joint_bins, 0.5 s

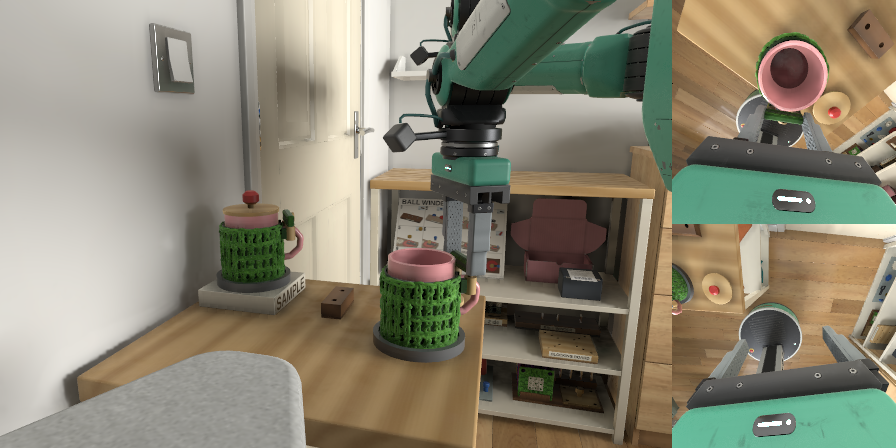R joints 92 51 -77 133 101 -100 83, 402 -190 1023, -1 -1 -100, 0 -100 1, 110. L joints 100 33 -108 120 91 -75 99, 465 96 903, 0 0 -100, 24 -97 0, 55. Torso joints 592. Camera 588 691 1070, 5 -98 -21, -100 -5 -1

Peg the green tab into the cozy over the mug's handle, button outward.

128 128 128 128 128 128 128 255 127 127 128 128 128 127 128 162 128
